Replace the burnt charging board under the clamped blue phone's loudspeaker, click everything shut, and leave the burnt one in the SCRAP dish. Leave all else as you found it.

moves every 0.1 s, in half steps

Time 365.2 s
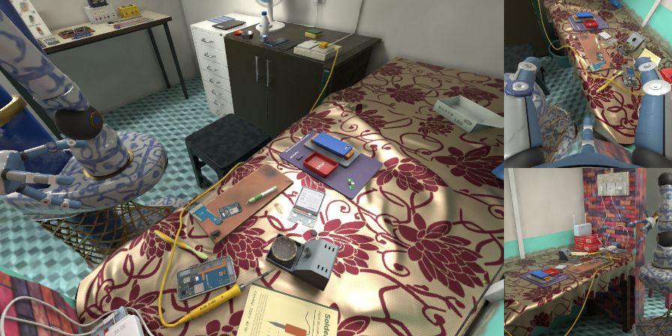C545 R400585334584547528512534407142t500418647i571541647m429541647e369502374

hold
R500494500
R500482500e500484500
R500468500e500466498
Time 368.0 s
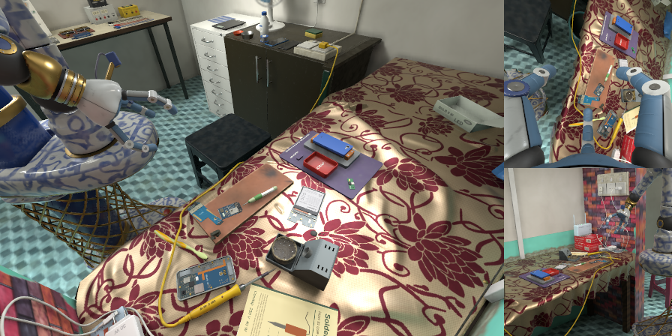C545 R446572361556575535559493420095t500441647i546527647m454527647e372477393

R610524570463464511500t500508500i496498500m504498500
R613526571463462511500t500508500i497498500m503498500
R610528570463462509500t500500499i494496499m506496499
R608532568463460509500t500515498i476486494m524486494
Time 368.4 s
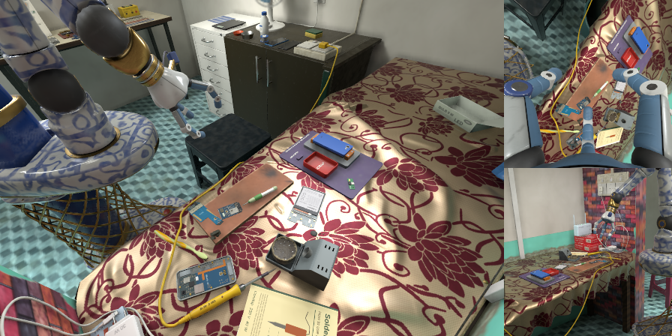C545 R469579375540588526580481444083t500447647i541524647m459524646e380477386

R597540563463460509500t500501500i499500500m501500500
R588548555463460509500t500502500i505503501m495503501
R577552548463462509500
R573554547463462507500t500499500
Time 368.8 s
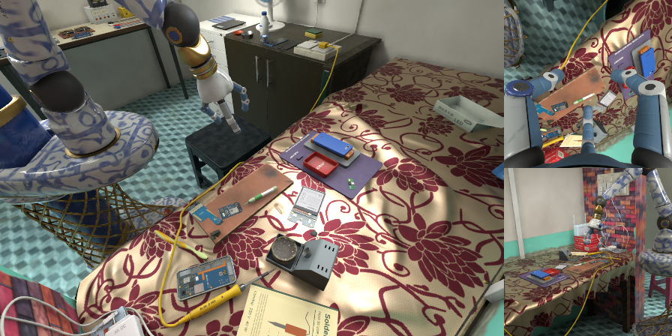C545 R486589386527596512594476475080t500451646i541524647m459524647e399482378

R568556543463462509500
R566558541461462509500
R566558539461462509500
R564556540463464509500
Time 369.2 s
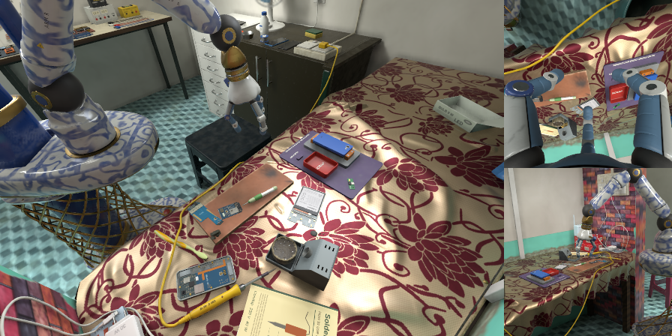C545 R498599393520598495598480504081t500451647i542524647m458524647e420492384

R555548533469470506500
R540536525476478505500
R522520513486486502500
hold
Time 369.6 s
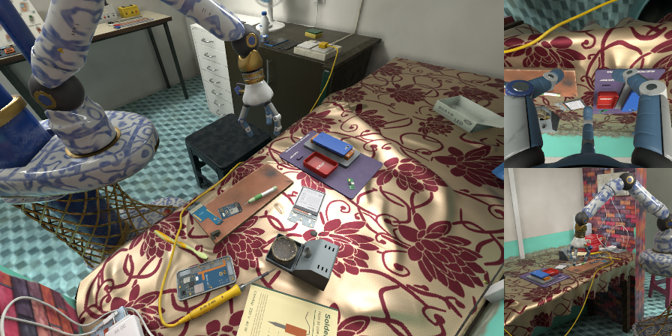C545 R507607399518597481596487524082t500451647i542524647m458524647e431501392

hold
hold
hold
hold
B502500500
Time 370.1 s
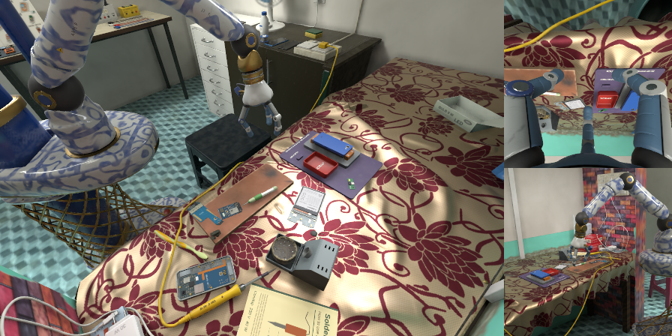C545 R507607398518597481596487524082t500451647i542524647m458524647e431501392

B507500500
B516500500
B524499500
B531499501
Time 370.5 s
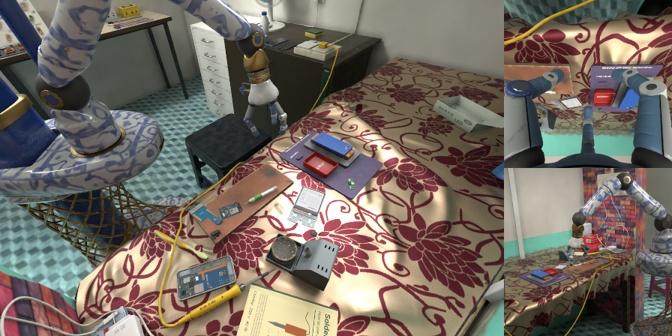C545 R511607399518597481596487524082t500451647i542524647m458524647e437501392

B536499501
B540500501
B541499500
B541499501
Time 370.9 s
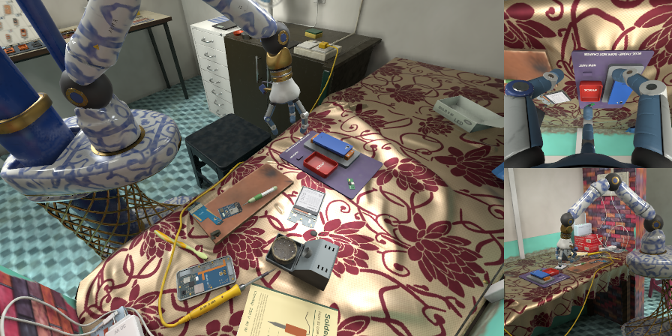C545 R527607399518597481596487525082t500451647i542524647m458524647e453501393

B539499501
B536500501
R500500500 B530500500
B523499500
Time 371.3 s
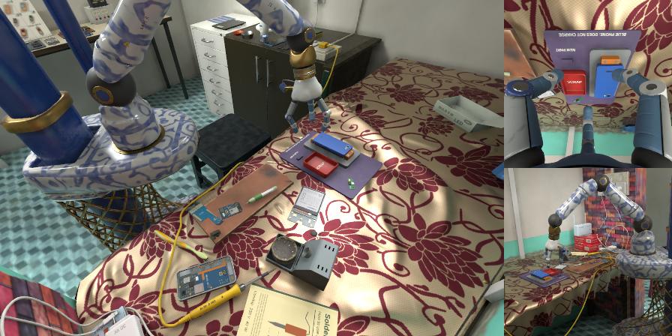C545 R543607400518597481596487525082t500451647i542524647m458524647e468501394

B516499500
B508500500
hold
hold
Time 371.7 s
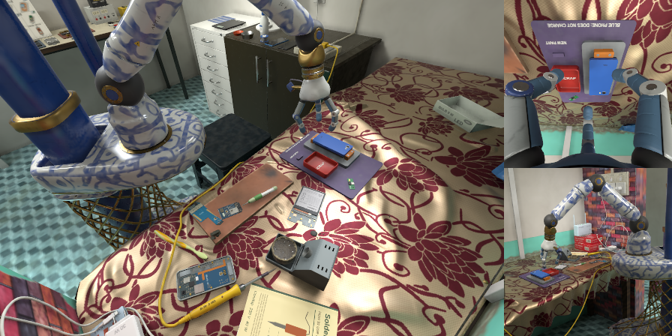C545 R549607401518597481596487525082t500451647i542524647m458524647e473501394

hold
hold
hold
R514504498
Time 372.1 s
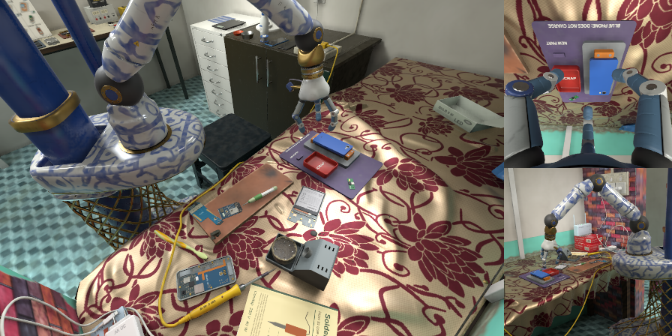C545 R549607400518597481596487525082t500451647i542524647m458524647e472501394

R530508496
R546512494500498498500
R552512495
R546512494
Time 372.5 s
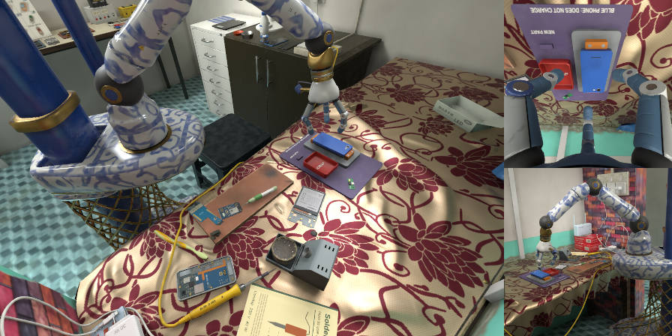C545 R557609399519596481596486526082t500451647i542524647m458524647e478507393

R536508495498500498500
R520504497
hold
hold
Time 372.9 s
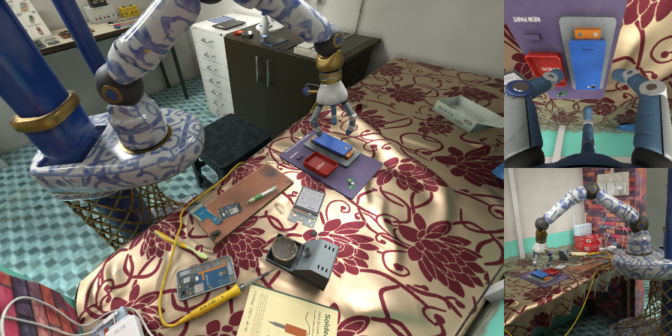C545 R562610399519596480596486526082t500451647i542524647m458524647e481510394

hold
R505514495
R511530488i499500500m501500500
R516546484t500506499i493496499m507496499
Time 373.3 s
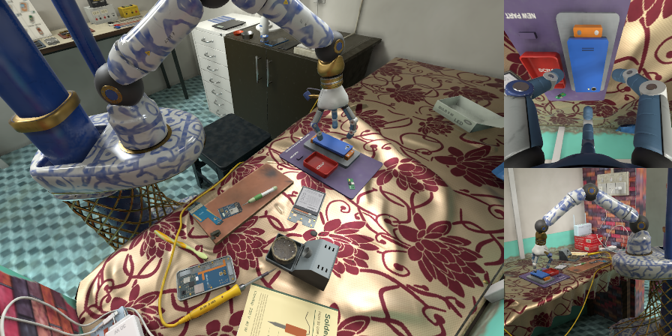C545 R563615397519596480596486526081t500451646i542524647m458524647e482512393

R516550484t500502500i499499500m501499500
R514542486t500508500i491495499m509495499
R509530489t500502500i498499500m502499500
R505514493502498500500t500507500i493496500m507496500
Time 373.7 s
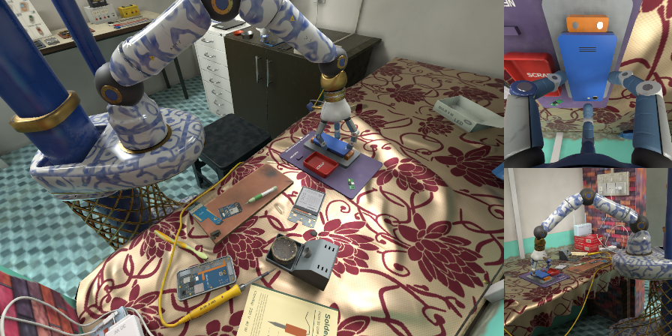C545 R566623395519596480596486526068t500457646i536521646m464521646e486519393

Rt500499500i500500501m509495500
R500500500500498500500m510494500
R498500500t500507499i491495498m506496498
R498500502500496500500t500524494i472483489m521488490
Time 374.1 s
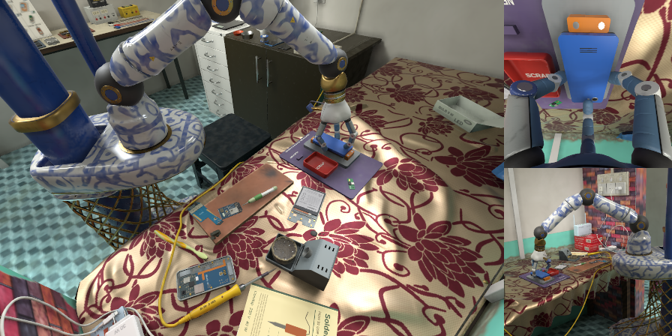C545 R566623395519596481595486527058t500459646i534521647m474515645e487519392

R498498502500494500500t500537486i458475475m534480477
R500498502500494500500t500539482i456471470m534480475
R500496502500494498500t500540481i457467469m522487484
R502494502500494498500t500539482i460464469m505497501
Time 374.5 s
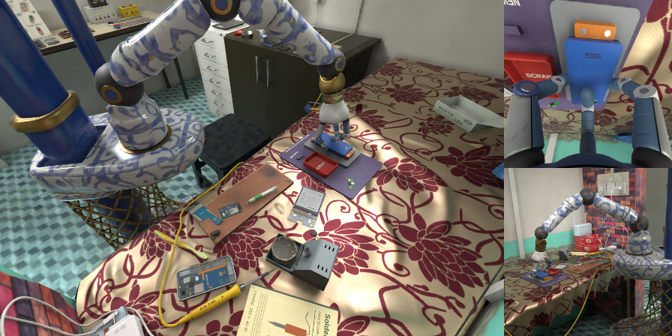C545 R565623395520596482594487533040t500464645i526527645m509494623e486518392

R504494501502494498500i461462470m496503510
R502494502502496498500i463459469m495503508
R502494502502498498500i465459470m499501501
R502494502i468458471m502499496
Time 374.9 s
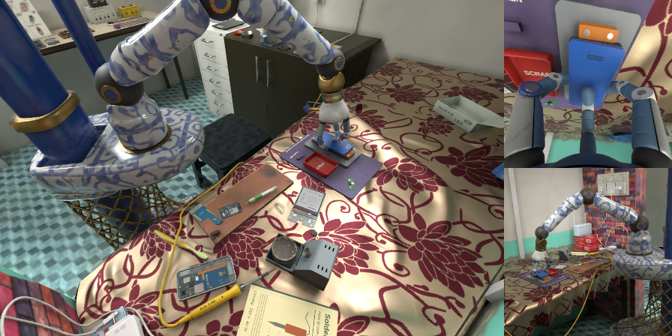C545 R565623396521596482592487536035t500463647i521528645m505497631e486518391

R502492500
R502474500t500539479i470457472m501499499
R502458500t500536483i478459479m495503505
R504462499t500534484i480459481m494504506
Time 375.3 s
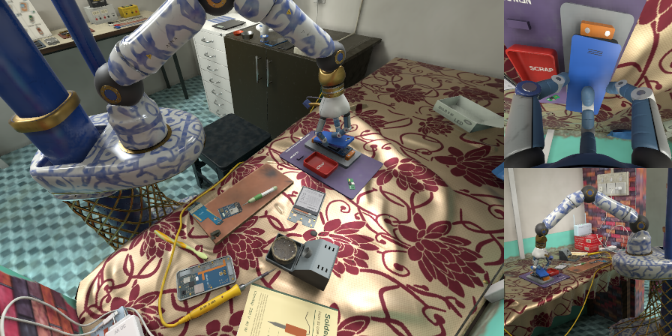C545 R565619396521596483592487536036t500462647i520527644m506496629e484515391

R506476499i481459481
Rt499537483i479458479m501500499
Rt500541479i477456476m505497495
Rt499542478i476455474m507496493
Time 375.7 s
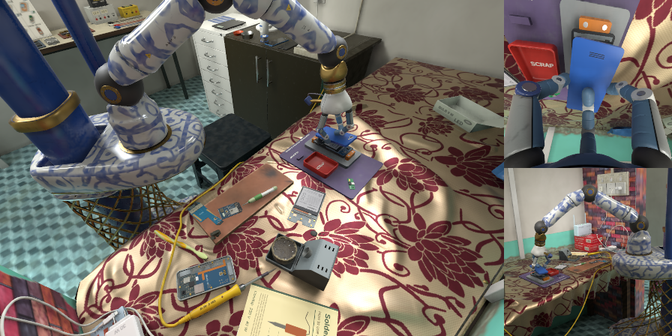C545 R565616396521596483592486536034t500464646i518530644m505498630e484514391

Rt499540480i478452475m504497497
R500498502t499536482i483449476m500500501
R506500517500498502500t499533484i491446480m496502504
R515500536501496504500t499531486i495447483m494503505
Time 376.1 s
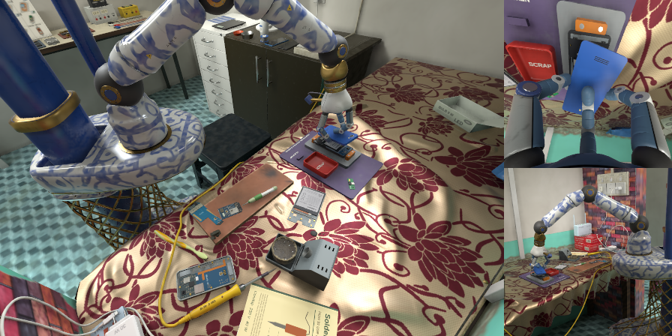C545 R566616398520596483592487536034t500465646i510531641m505497630e484515391

R524502559501494508500t499531486i499450487m494504505
R528502575501492508500t499539479i498449485m498501501
R534504586501492510500t499543476i491447480m504502498
R536506590501492510500t499542476i490446479m506501496
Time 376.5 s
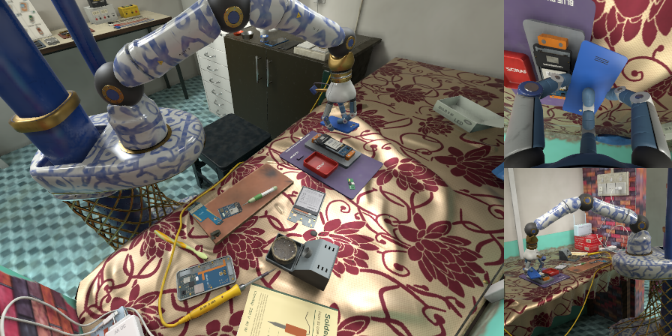C545 R572616412515598484591492540032t500466646i511532642m503499632e490525399

R533522582501492508500t499538480i491446480m505496495
R525538563501492506500t499537480
R515552536t499535481i494447482m498498501
R506558513t499530485i500451488m492504507
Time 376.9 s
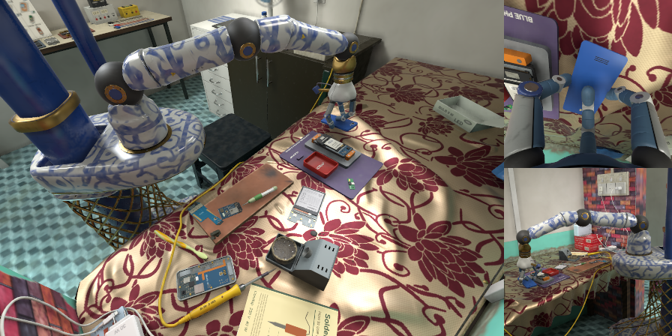C545 R577625425510598485589497545035t500466646i511532642m507496629e495545409

R502546500t499524490i503457493m486508511
R502530500t499515495i500471497m489506508
Rt500506499i497493499m501499499
R500502500t500502499i495501498m507496494
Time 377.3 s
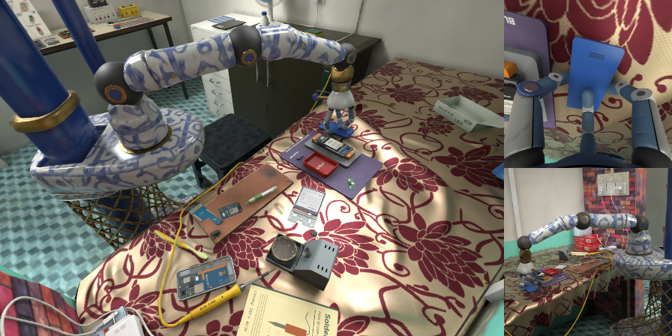C545 R577631425511598486589497545034t500462647i519529645m498501636e495549409

Rt500502499i494503498m507496494
Rt500500499i497501498m503498496
Rt500499499i500501499m499500499
Rt500496499i507497501m487507507
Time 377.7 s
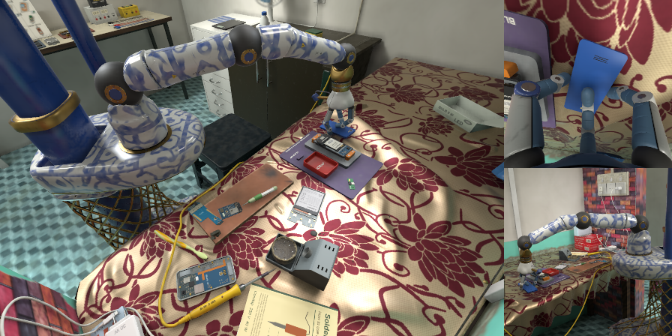C545 R577631425511598486589496545037t500462646i514534642m503498630e495549409

Rt500489500i518495503m471517514
R500490500t500484501i525494504m463522515
R500470500t500489501i518498503m468519510
R497448496499504496500t500505500i504492501m486508504
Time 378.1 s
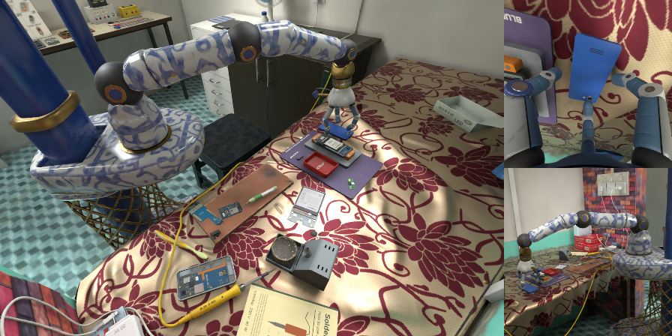C545 R577628425511598486589496545072t500448647i536528646m470517645e495547409

R490426487497510492500t500511499i498492500m496502501
R478424469497516490500t500511500
R455454439496516488500e466386454
R440484415496516488500
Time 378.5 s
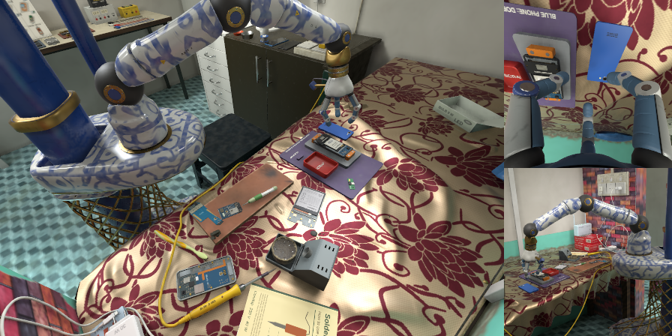C545 R571615416518597482593489535063t500460647i534520646m466519646e490527404

R434496412497516490500t500501500
R441502423495514493500
R456508445495510495500
R473512467497506496500
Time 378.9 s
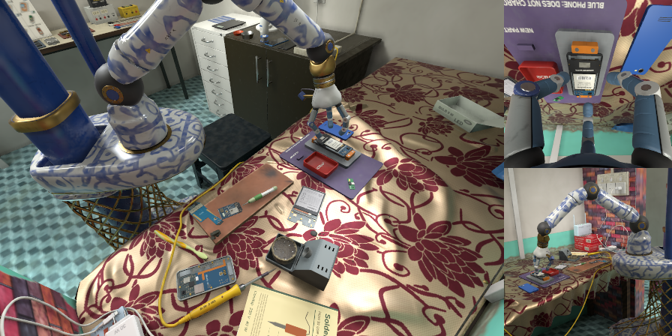C545 R560615402523595478595484528063t500460647i534520646m466519646e481511397

R488508485m499500500
hold
hold
R503510504500504500500m499501500
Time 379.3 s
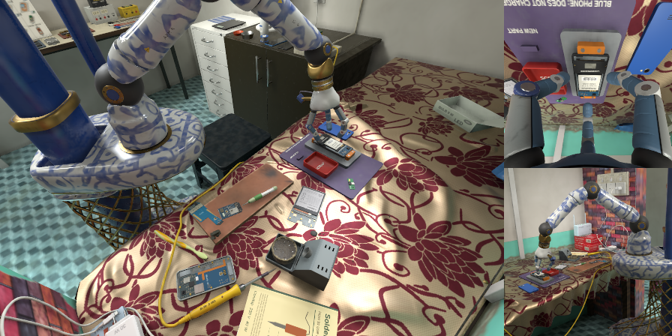C545 R559616401523595477595483527063t500461647i534520646m466519646e481510397

R505522505
R505526503498504500500
R504520497
R502510498500500500500
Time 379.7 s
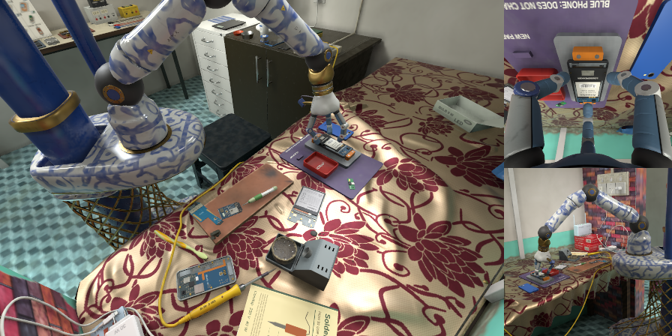C545 R560621401522595476596484524064t500461647i534520646m465520646e483514399

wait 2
Rt500503499i498498500m502499500
Rt500502499
Rt500506499i494496499m506497499
Rt500506499i493496499m507496499
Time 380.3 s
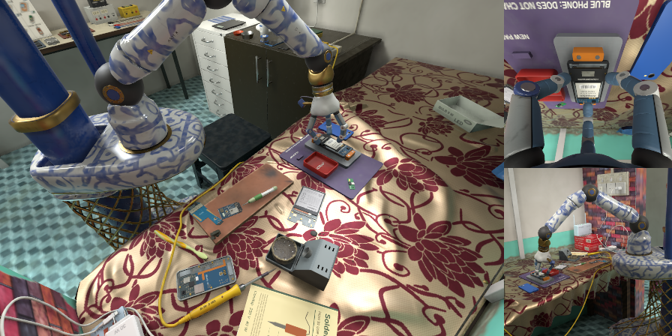C545 R560621401522595476596484525060t500462646i533519646m466519646e483514399

Rt500506499i493496498m507496499
Rt500507499i492495498m507496499
Rt500507499i492495498m506496499
Rt500506499i491494498m506497499
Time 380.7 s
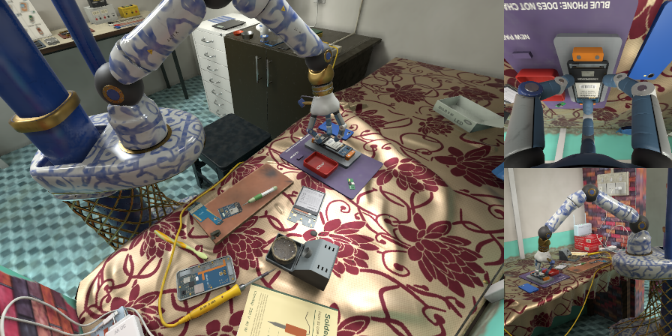C545 R560621401522595476596484525046t500468645i528518646m475514645e483514399

Rt500506498m504497498
R502496500i491493497
R502492500
R502484500
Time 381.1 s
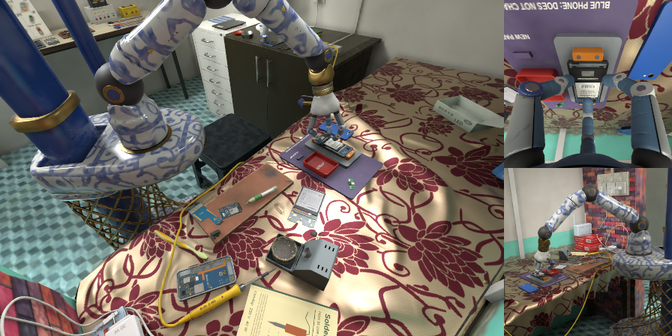C545 R560621401522595476596484525043t500468646i528517646m479511643e483514399

R500476498
R498472498
R500480500
hold
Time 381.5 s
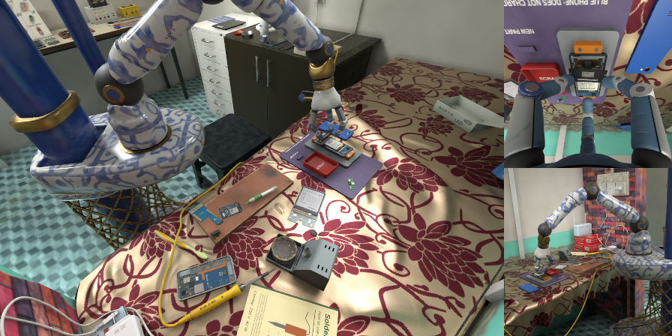C545 R560616401522595476596484525042t500468645i525518646m479511643e481511398

R500496500
hold
hold
R514502484498498500500
R532502467498496500500
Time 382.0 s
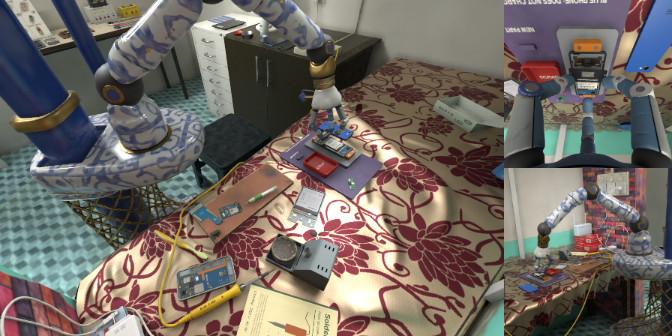C545 R561616400522594476595484525042t500468645i525518646m480511643e482512398

R548506451496494501500
R551508447496492499500
R537518463496494499500
R516524484m500501501
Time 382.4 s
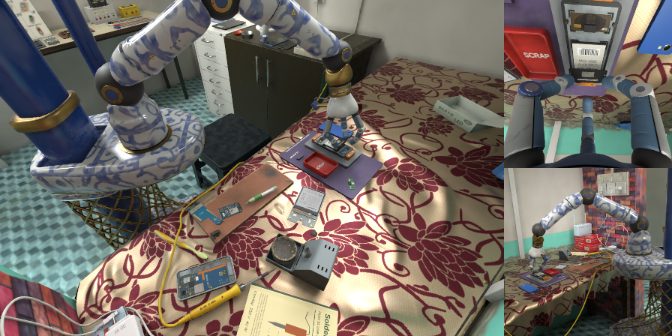C545 R571618390523594475594485530042t500468645i525518646m479511643e487519393

R504518497t500503500i498495499m497503502
Rt500497501i504499500m491506503
Rt500493501i509501501m487507503
Rt500492501i509503501m489506502
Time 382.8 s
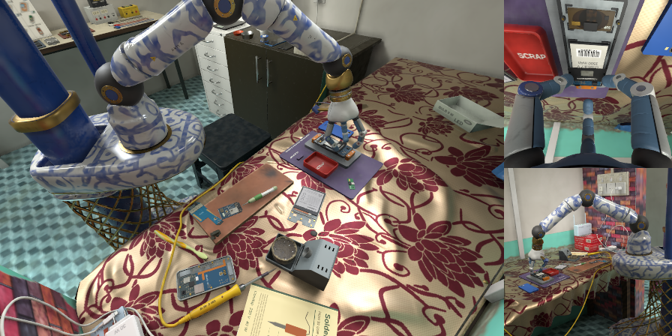C545 R571620390523594474594485530051t500465646i528517646m472516646e487520394

hold
hold
hold
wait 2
R500494500
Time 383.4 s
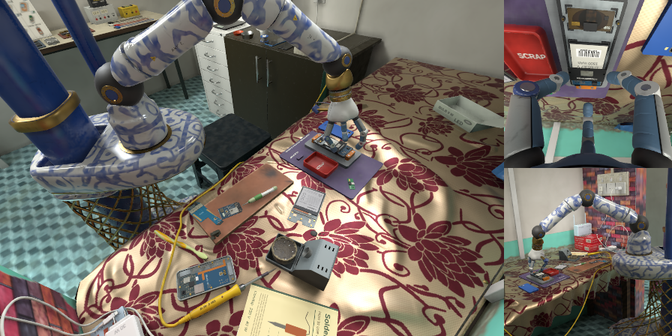C545 R571620390523594474594485530064t500460647i535520647m466520647e487520394

R500488500
R500480500
R500476500502502500500t500504500i497498500m503499500
R498476502506514501500t500509500i493496500m507496500
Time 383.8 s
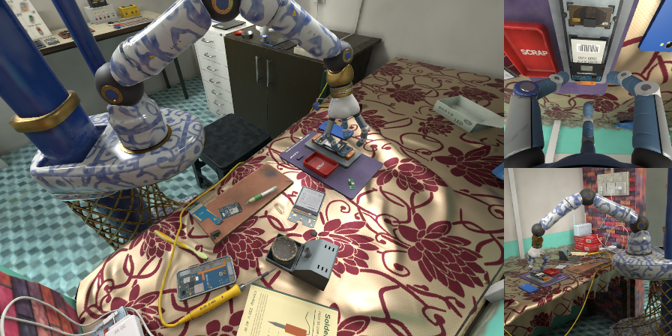C545 R571617390523594475594484529063t500460647i534520647m466520647e486518393

R495478507508528501500t500513500i489494500m511494500
R488488514510536503500t500513500i489494500m511494500
R482494519512538502500t500513500i489494500m511494500
R478500519512538502500t500513500i489493500m511493500
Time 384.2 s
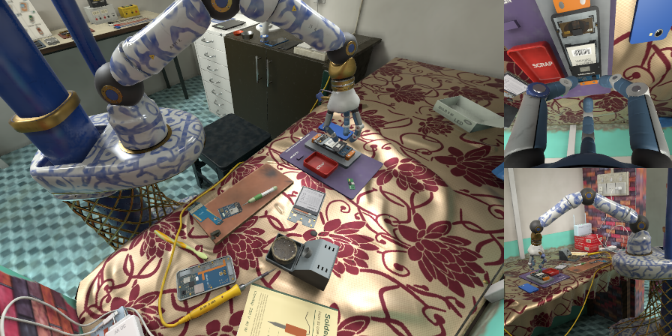C545 R569614392518596476598484509038t500474647i524514647m477514647e486518394

R479500521512538502500t500506500i490494500m507496500
R479500523512536502500t500505499i495497499m505497499
R481500523512536502500t500503499i497498499m503498499
R479498521512538502500t500507498i495497497m507496497
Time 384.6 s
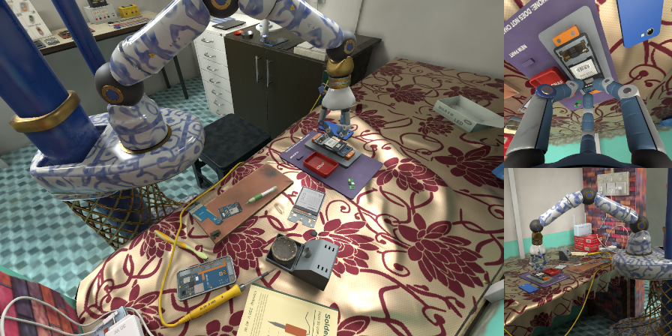C545 R564614398510598482596486477017t500484647i514508646m485509646e486517396

R479498521513538504500t500501499i499499499m501499499
R479498521515538504500t500503499i495497498m505497498
R481500521514536502500t500497501i501501502m498501502
R480502517512536502500t500498501
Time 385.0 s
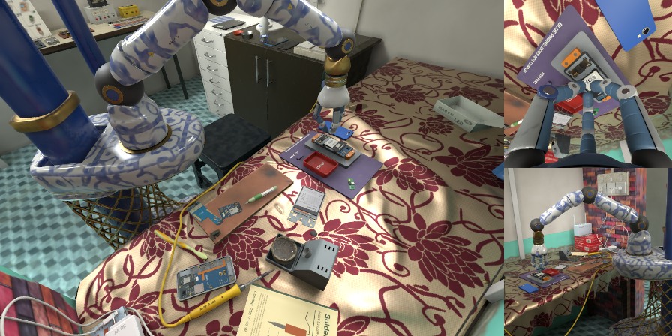C545 R560614402504599490587491451009t500487646i511506645m489506645e485516396

R482506517512538502500e499496490
R489514510512538502500
R496520503510534503500
R500516500506520503500
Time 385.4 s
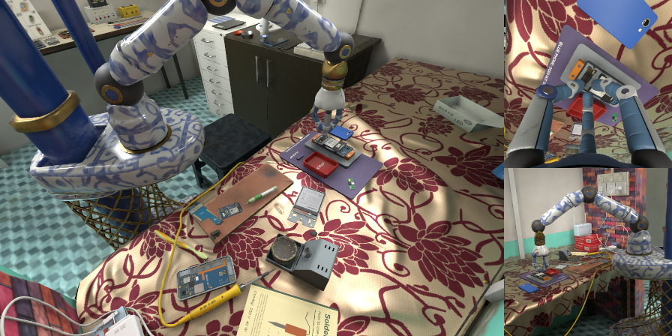C545 R557617405501600497570497429014t500485646i512507647m487507647e485516394

R500506500
R500500500502500500500
hold
hold
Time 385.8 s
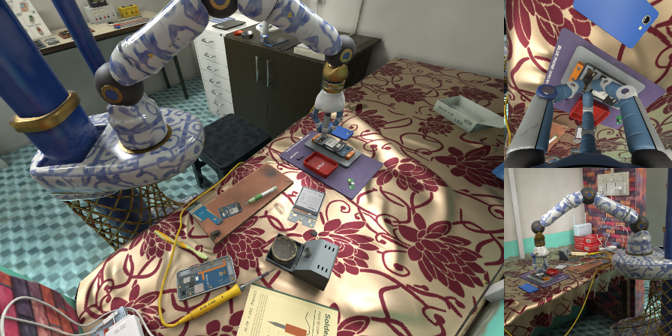C545 R557618405501600499568499427014t500485646i512507647m487507647e486517394

R498510500
R498522500
R498524498
R500518498500500498500t500502500i497498500m503498500
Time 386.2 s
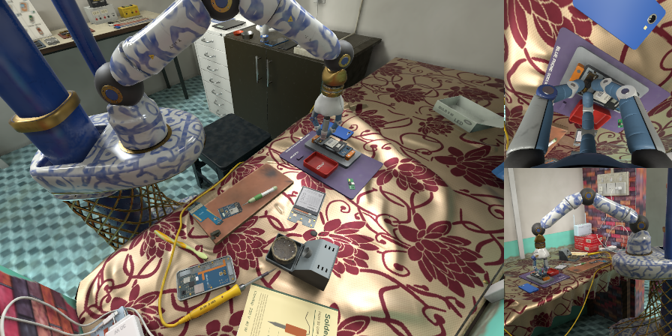C545 R557621405501600499568499427014t500485646i512507647m487507647e486518394

R500510500t500505500i495497500m505497500
R500506500
Rt500505500i495497499m505497499
Rt500505500i495497499m505497499
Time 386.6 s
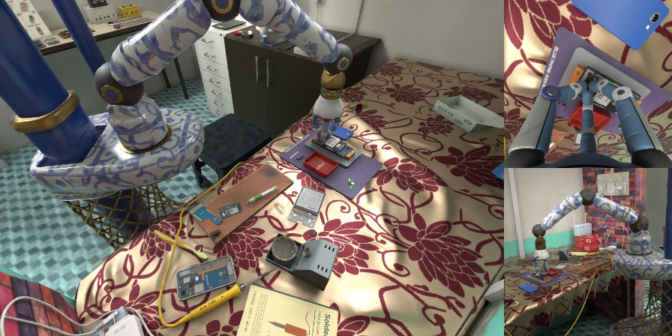C545 R557622405501600499568498427005t500490646i509505647m491505647e487519394

Ri499500499m501500499
Rt500502499i496498498m504499498
R500502500t500505496i491495494m509495494
Rt500509494i486492491m514492491
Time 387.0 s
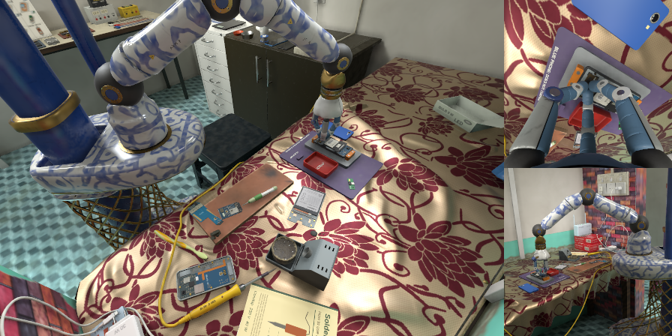C545 R557622405502600499568498427003t500491647i509505647m491505647e487519394

Rt500510494i484491490m515491490
hold
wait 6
R500498500
R500492500
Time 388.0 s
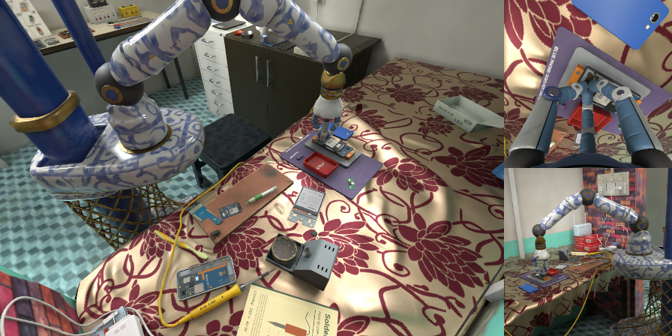C545 R557622405502600499568498427003t500491646i508504647m491504647e487519394

R500478498500502500500
R499468494500506500500
R495474480500522500500
R491486467500538502500
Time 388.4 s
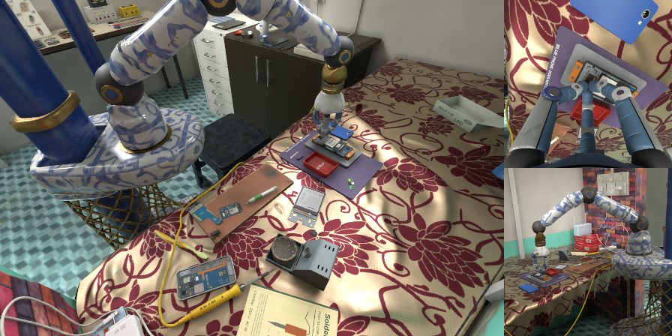C545 R557618404502600499566498425003t500491646i508504647m491504647e485516393

R490496457500546502500
R490500457500548500500
R490502459500548500500
R490504459500548502500
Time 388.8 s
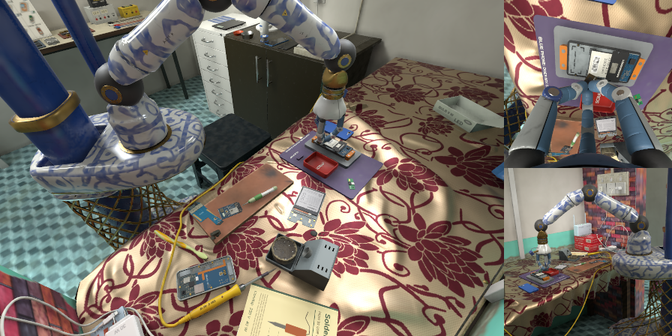C545 R554617394501600499533499406003t500491646i508504647m491504647e483514392

R490504457502548502500
R490504457502548500500
R490504457500548500500
R490504459500546500500
